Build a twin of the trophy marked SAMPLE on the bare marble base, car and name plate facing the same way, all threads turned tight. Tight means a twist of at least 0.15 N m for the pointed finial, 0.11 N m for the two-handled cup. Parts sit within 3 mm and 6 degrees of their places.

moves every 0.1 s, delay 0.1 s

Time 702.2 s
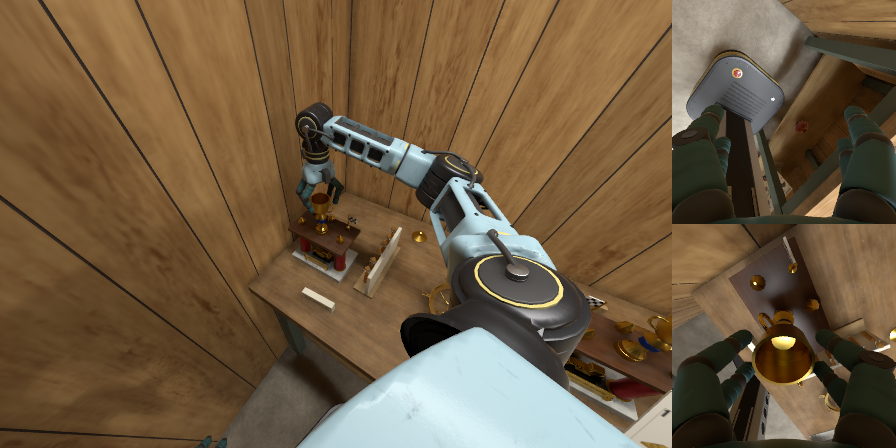C545 R488606375500600500588500548060t518462632i519538631m481539631r481462631e553567338 L436670235521592533504466594112t519566631i519434631m481434631r481566631e468612154 E458545

R500499498500549500500
R500499498500557500500
R500499498501560500500
R500499499501561500500
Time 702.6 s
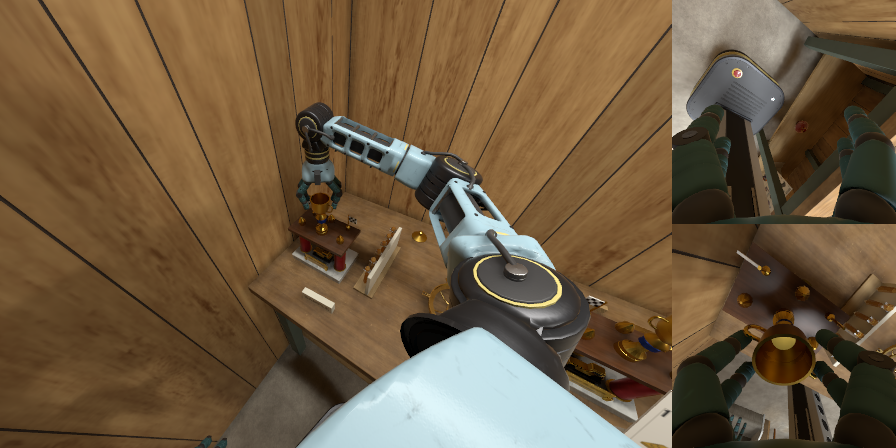C545 R488606375500600499600500494060t518462632i519538631m481539631r481462631e553567338 L436670235521592533504466594112t519566631i519434631m481434631r481566631e468612154 E458545

R500499499500562500500
R500499499500562500500
R500500499500562500500
R500500499500562500500
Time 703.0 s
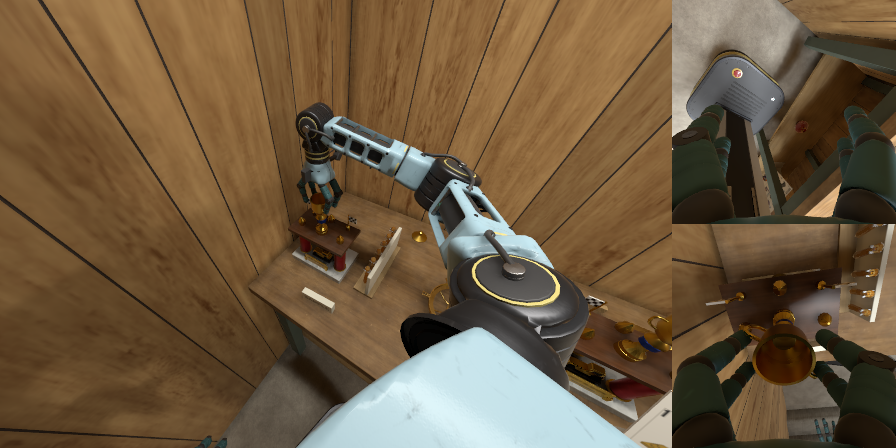C545 R488606375500600500571500430060t518462632i519538631m481539631r481462631e553568338 L436670235521592533504466594112t519566631i519434631m481434631r481566631e468612154 E458545

R500499499500562500500
R501499498500561500500
R500499498500558500500
R500499499500541500500
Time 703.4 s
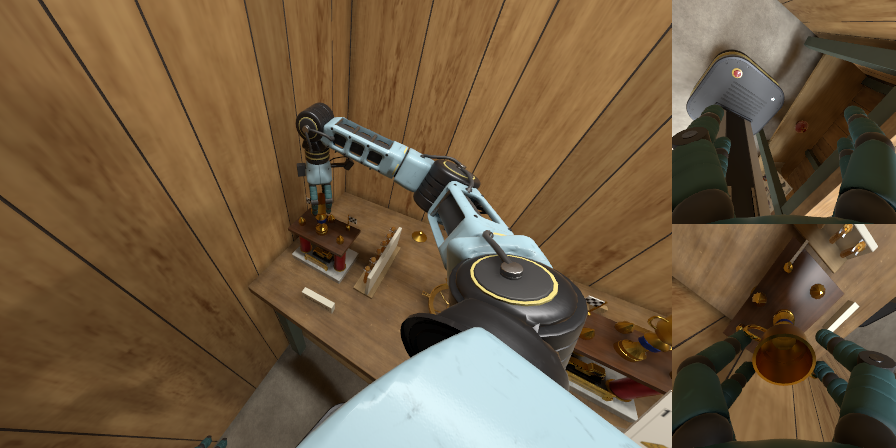C545 R488606375500600500508500400060t518462632i519538631m481539631r481462631e553569338 L436670235521592533504466594112t519566631i519434631m481434631r481566631e468612154 E458545

R500499499500523500500
hold
hold
hold
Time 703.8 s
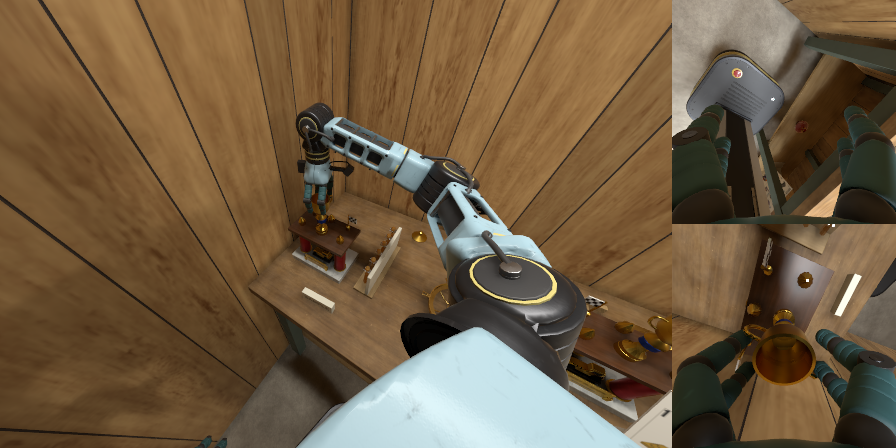C545 R488606375500600500479500402060t518462632i519538631m481539631r481462631e553570338 L436670235521592533504466594112t519566631i519434631m481434631r481566631e468612154 E458545

hold
R500499499500505500500
R500499499500510500500
R500499499500515500500
R500499498500516500500
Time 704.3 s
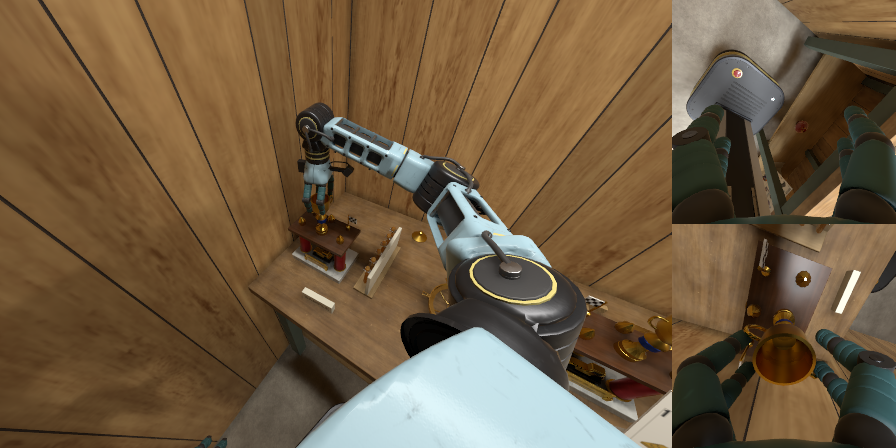C545 R488606375500600500473500404060t518462632i519538631m481539631r481462631e553570338 L436670235521592533504466594112t519566631i519434631m481434631r481566631e468612154 E458545

R500499498500517500500m500499500
R500499499500517500500m500499501
R500499499500517500500
R501500499500516500500e500496501
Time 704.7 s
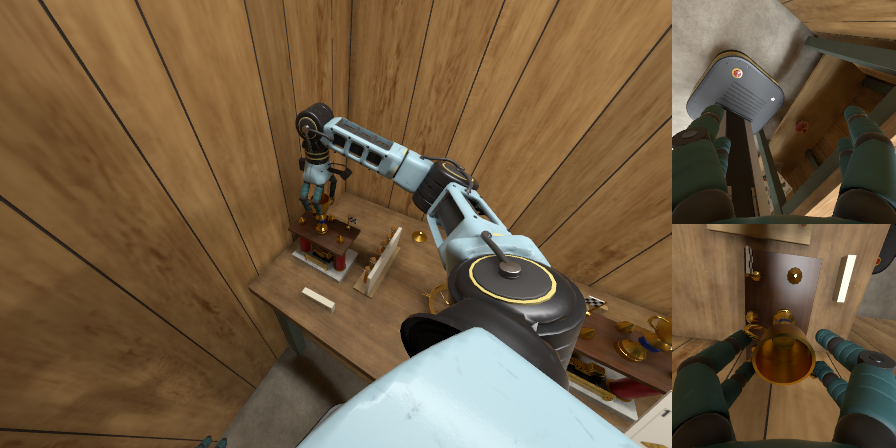C545 R488606375500600500455500411060t518462632i519538631m481538631r481462631e553570338 L436670235521592533504466594112t519566631i519434631m481434631r481566631e468612154 E458545

R501500498500516500500
R500499499500516500500
R500499499500517500500
R500499499500517500500t500500499
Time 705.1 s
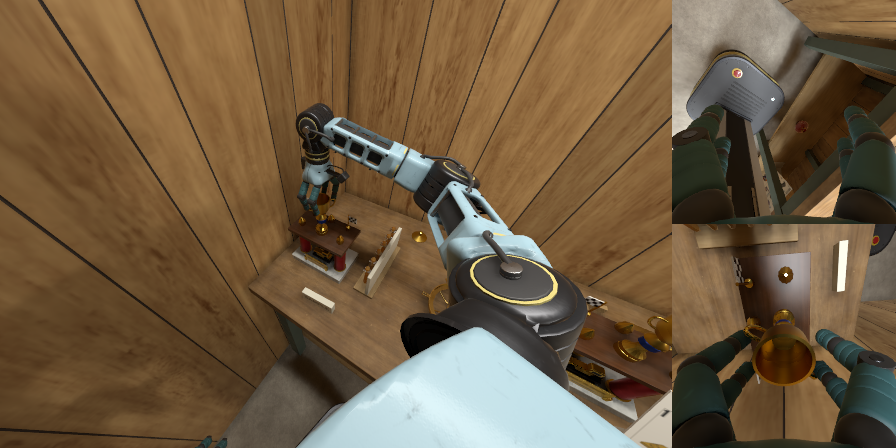C545 R488607375500600500439500421060t518462632i519538631m481538631r481462631e553569338 L436670235521592533504466594112t519566631i519434631m481434631r481566631e468612154 E458545

R500499499500517500500
R500499499500517500500
R500499499500517500500m500500499
R500499499500516500500
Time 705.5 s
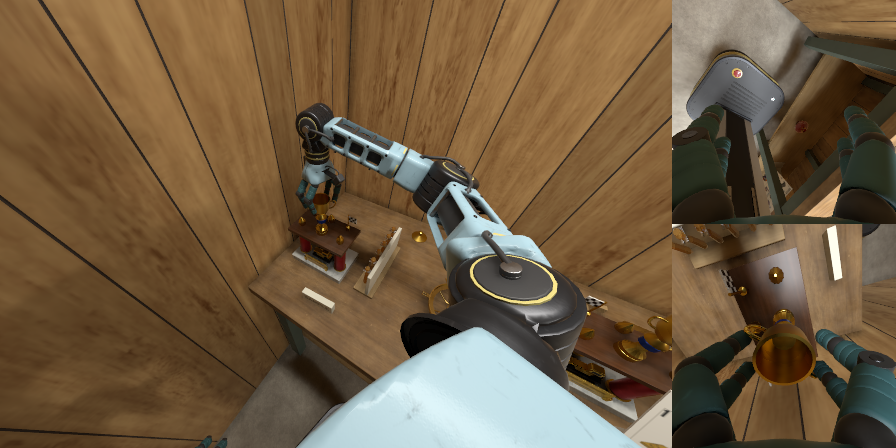C545 R488606375500600500424500435060t518462631i519538631m481538631r481462631e553570338 L436670235521592533504466594112t519566631i519434631m481434631r481566631e468612154 E458545

R500499498500516500500
R500499498500516500500
R500500498500517500500
R501500499500517500500
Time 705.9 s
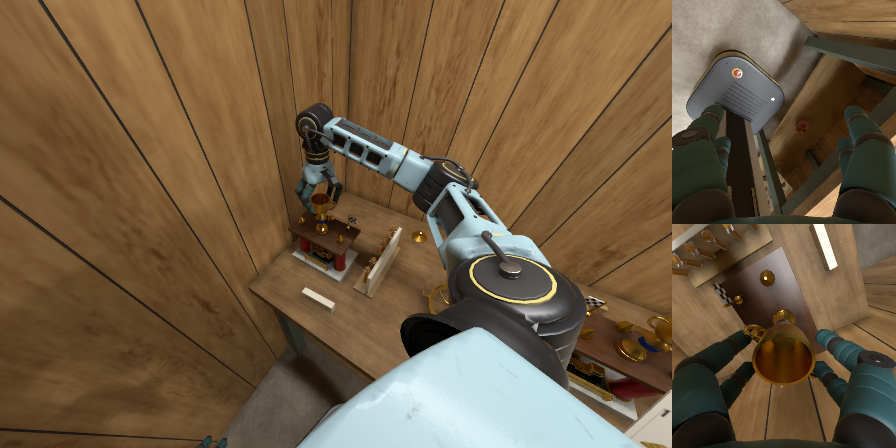C545 R488606375500600500413500450060t518462631i519538631m481538631r481462631e553570338 L436670235521592533504466594112t519566631i519434631m481434631r481566631e468612154 E458545

R501499499500517500500m500499500
R500499499500516500500
R500499499500517500500
R500499499500517500500t500501500
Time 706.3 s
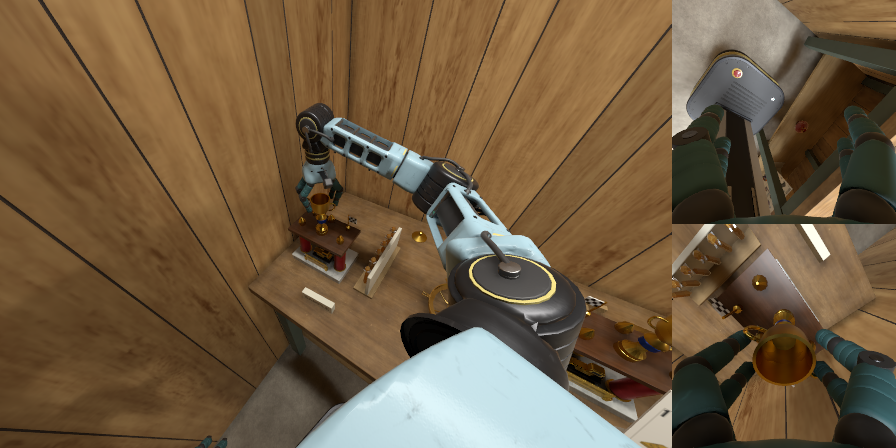C545 R488607375500600500405500468061t518461631i519538631m481539631r481462631e553570338 L436670235521592533504466594112t519566631i519434631m481434631r481566631e468612154 E458545

R500499499500517500500t500501501m500499501
R500499499500516500500
R500499499501511500500m500498501
R500499499500498500500t501502500
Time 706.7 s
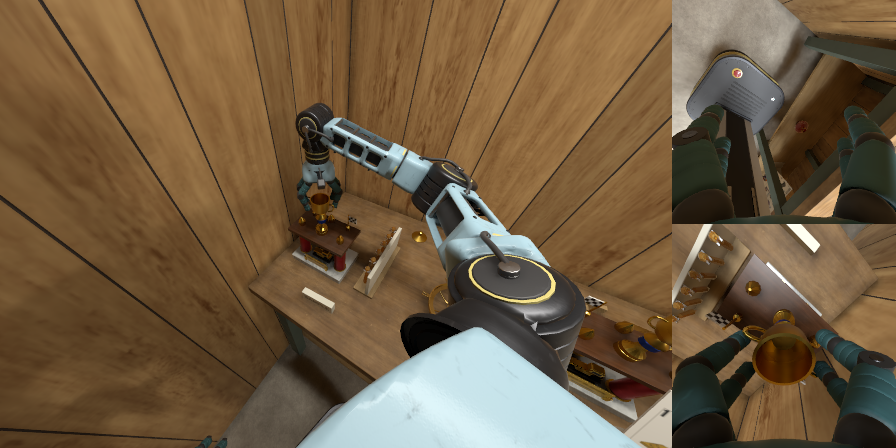C545 R488606375500600500401500486061t518461631i519538631m481539631r481462631e552570338 L436670235521592533504466594112t519566631i519434631m481434631r481566631e468612154 E458545

Rm500497500
hold
R500500499500499500500
Rt499500500
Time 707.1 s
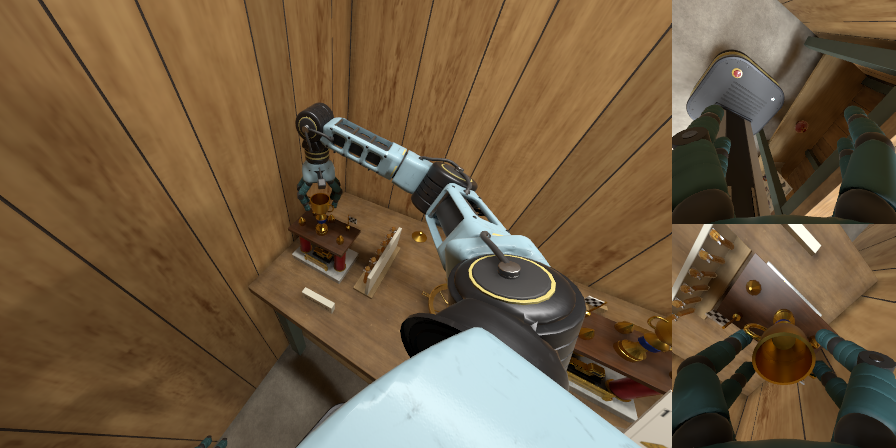C545 R488606375500600499402500482059t519463631i519538631m481537632r481462631e552570338 L436670235521592533504466594112t519566631i519434631m481434631r481566631e468612154 E458545

hold
R501499498500502500500m500499499
R501499498500504500500
R500499499500504500500m500500499
R500499499
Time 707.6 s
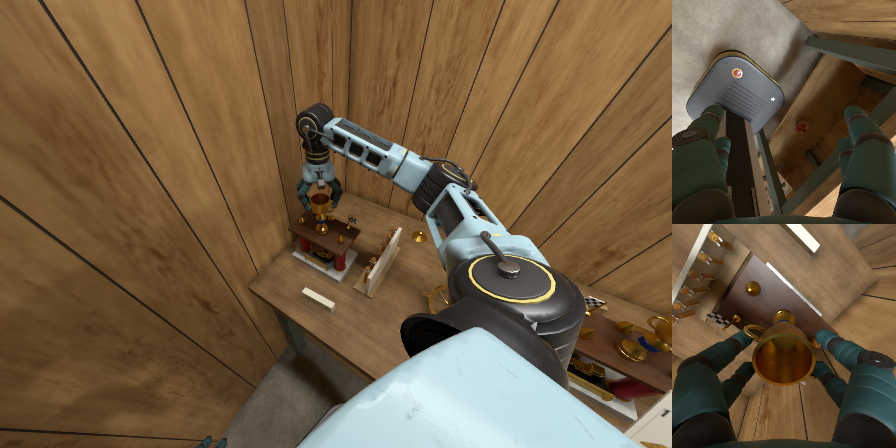C545 R488606375500600499401500485059t518463631i519538631m481537631r481462631e552570338 L436670235521592533504466594112t519566631i519434631m481434631r481566631e468612154 E458545

hold
Rt501499499m500499500
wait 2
R501498499500494500500t501500500
R501497499500486500500
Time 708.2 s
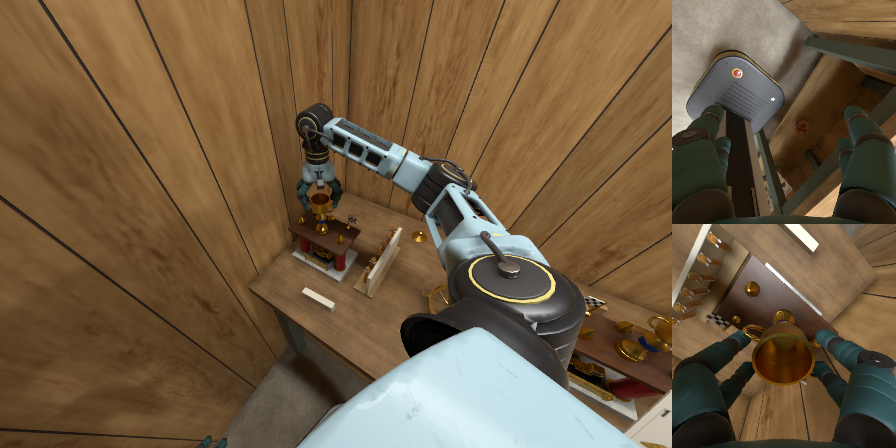C545 R488607375500600499401500486060t519461630i519538631m481538631r481462631e552570338 L436670235521592533504466594112t519566631i519434631m481434631r481566631e468612154 E458545

R501494499500472500500m500499501
R500492499500459500500t500500501m500500501
R500490499501446500500
R500489499501438500500t499501500m500501500
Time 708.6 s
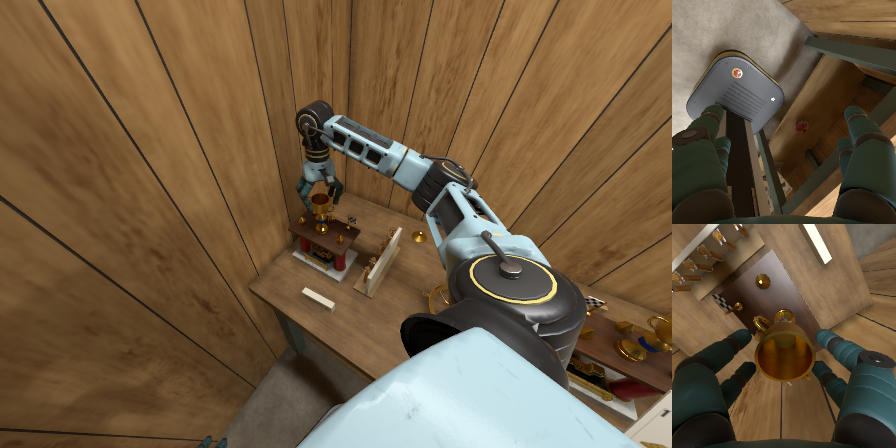C545 R489605375500600499411500454061t519461631i519538631m481537631r481462631e552570338 L436670235521592533504466594112t519566631i519434631m481434631r481566631e468612154 E458545

R500490498500434500500
R500491498500433500500
R500494498500433500500
R500496499500433500500
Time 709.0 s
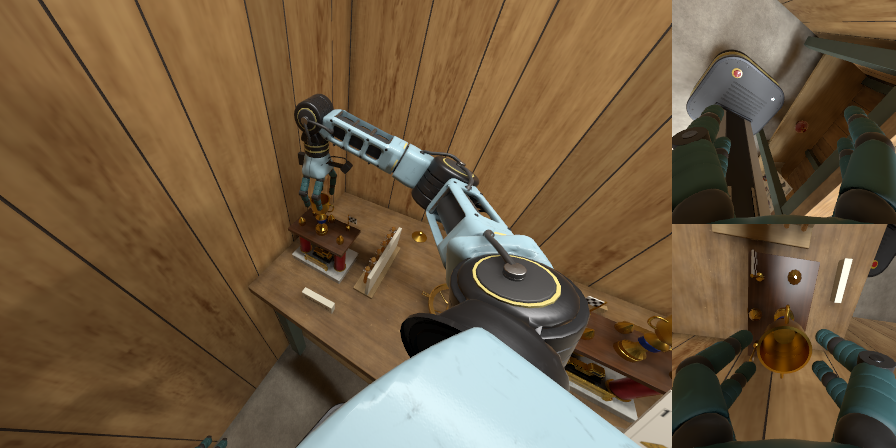C545 R488602375500600500467500405059t518462631i519538631m481538631r481462631e552568338 L436670235521592533504466594112t519566631i519434631m481434631r481566631e468612154 E458545

R500498499500432500500
R500499499500432500500
R500500499500433500500
R501499499500433501500
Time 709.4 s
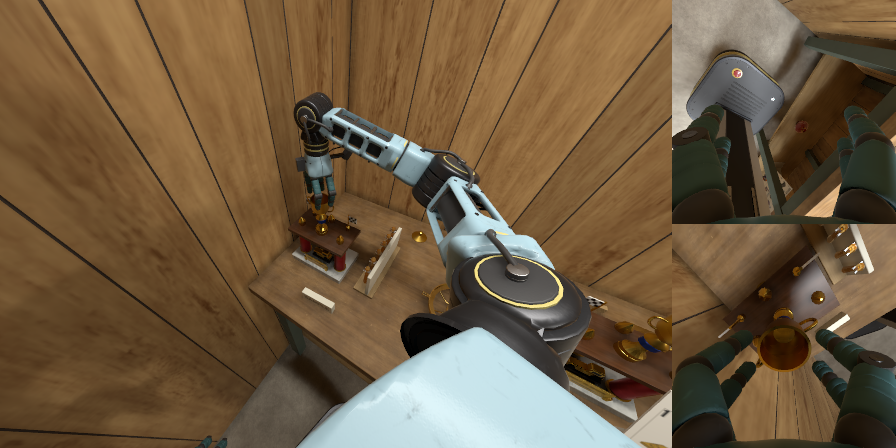C545 R488601375501600500544499410059t518462631i519538631m481538631r481462631e552567338 L436670235521592533504466594112t519566631i519434631m481434631r481566631e468612154 E458545

R501499499500433501500
R501499498501433501500
R500499498501433500500
R500500498501433500500
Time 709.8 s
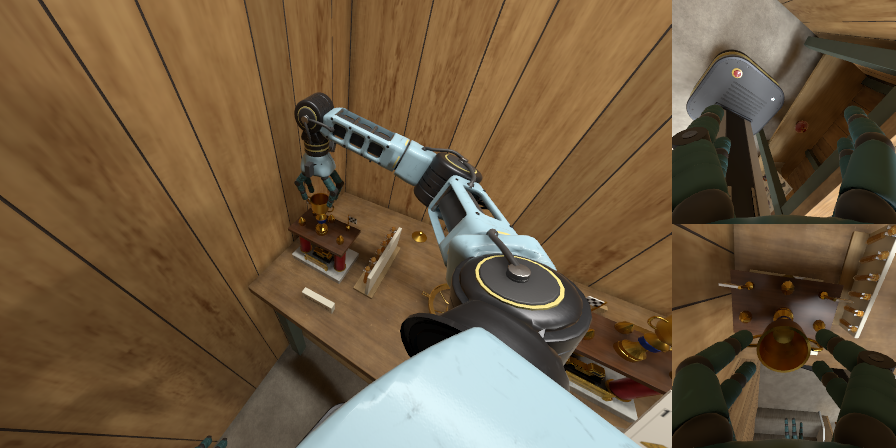C545 R489601375500600500594500467059t518462631i519538631m481538631r481462631e553566338 L436670235521592533504466594112t519566631i519434631m481434631r481566631e468612154 E458545

R500503499500436500500
R500508499500442500500
R500512499500456500500
R500514499500470500500
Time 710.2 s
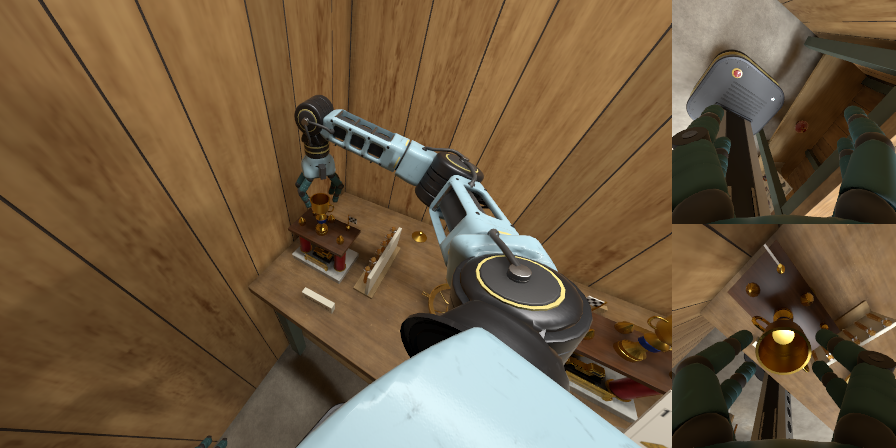C545 R488603375500600500593500538059t518462631i519538631m481538631r481462631e553566338 L436670235521592533504466594112t519566631i519434631m481434631r481566631e468612154 E458545

R501511499500484500500
hold
hold
R500500498
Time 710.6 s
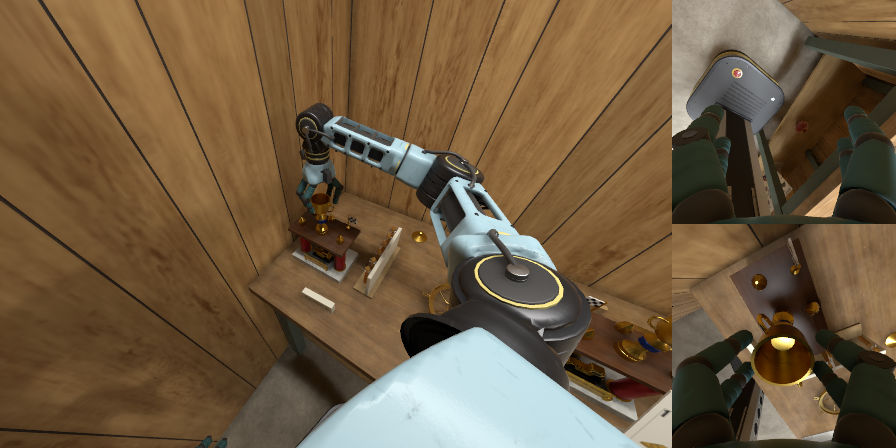C545 R489607375500600500583500555059t518462631i519538631m481538631r481462631e554567338 L436670235521592533504466594112t519566631i519434631m481434631r481566631e468612154 E458545

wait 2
R500499499500505500500
R500499499500511500500
R500499499500516500500
R500499498500518500500
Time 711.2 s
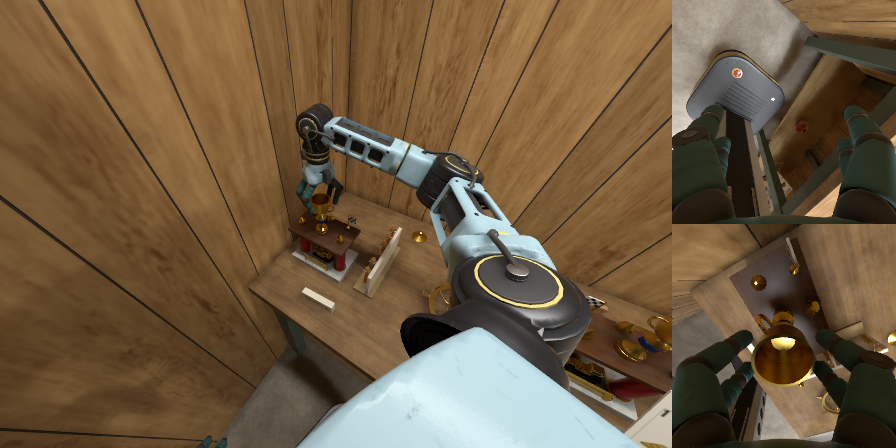C545 R488607375500600500586500551059t518462631i519538631m481538631r481462631e554567338 L436670235521592533504466594112t519566631i519434631m481434631r481566631e468612154 E458545

R500499498500518500500
R500499498500518500500
R500499499500518500500
R500499499500518500500
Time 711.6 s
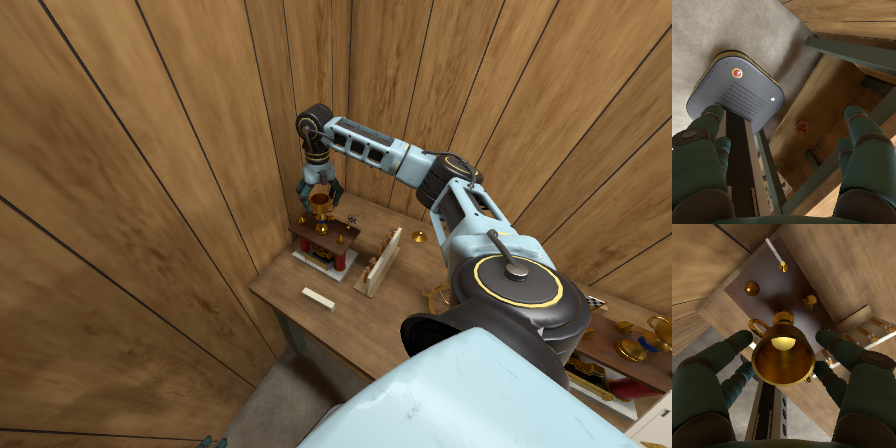C545 R488607375500600500595500532059t518462631i519538631m481538631r481462631e554567338 L436670235521592533504466594112t519566631i519434631m481434631r481566631e468612154 E458545

R500499499501517500500
R500499499501517500500
R500499499500517500500
R500499499500518500500
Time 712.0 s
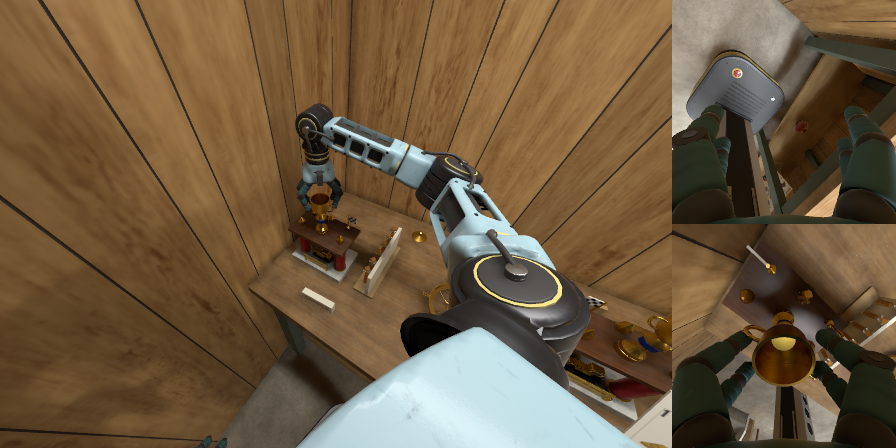C545 R488607375500600500599500513060t518462631i519538631m481539631r481462631e554567338 L436670235521592533504466594112t519566631i519434631m481434631r481566631e468612154 E458545

R500499499500499500500m500499500
hold
Rt502502500m500495499
Rm500496499
